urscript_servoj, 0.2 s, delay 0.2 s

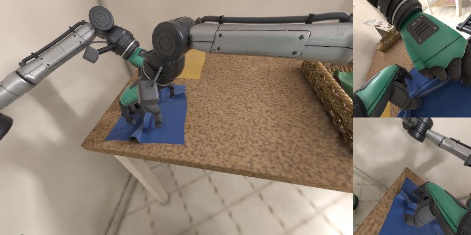R joints 119 1 -90 87 107 -54 -15, 425 230 825, -1 2 -100, -14 99 2, 34, tips 15 16 125, 15 87 126, 6 43 74, -10 41 66, -21 40 59. L joints 95 68 -63 100 114 -79 -51, 540 240 825, 0 0 -100, -15 99 0, 36, tips 15 -12 125, 15 -81 126, 6 -44 74, -10 -41 66, -22 -39 59. Torso joints 82. Base. Head 22 28. Camera 242 34 1096, 59 33 -74, 35 -93 -14
servoj([2.0788, 0.0259, -1.5719, 1.5249, 1.8723, -0.9363, -0.2696]) # right
rq_move(165) # right
set_thumb([0.015, 0.016, 0.125]) # right
set_index([0.015, 0.087, 0.126]) # right
set_middle([0.006, 0.043, 0.074]) # right
set_ring([-0.010, 0.041, 0.066]) # right
set_little([-0.021, 0.040, 0.059]) # right
servoj([1.6614, 1.1797, -1.0929, 1.7410, 1.9961, -1.3804, -0.8830]) # left
rq_move(161) # left
set_thumb([0.015, -0.012, 0.125]) # left
set_index([0.015, -0.081, 0.126]) # left
set_middle([0.006, -0.044, 0.074]) # left
set_ring([-0.010, -0.041, 0.066]) # left
set_little([-0.022, -0.039, 0.059]) # left
set_torso([0.082])
set_base([0.000, 0.000, 0.0000])
set_head([0.3857, 0.4880])

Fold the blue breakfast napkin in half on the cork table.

servoj([2.0774, 0.0122, -1.5697, 1.5091, 1.8716, -0.9384, -0.2715]) # right
rq_move(200) # right
set_thumb([0.015, 0.022, 0.125]) # right
set_index([0.015, 0.071, 0.126]) # right
set_middle([0.006, 0.043, 0.073]) # right
set_ring([-0.010, 0.041, 0.065]) # right
servoj([1.6611, 1.1824, -1.0889, 1.7270, 1.9998, -1.3904, -0.8961]) # left
rq_move(206) # left
set_thumb([0.015, -0.023, 0.125]) # left
set_index([0.015, -0.067, 0.125]) # left
set_base([0.000, 0.000, 0.0002])
set_head([0.3846, 0.4879])
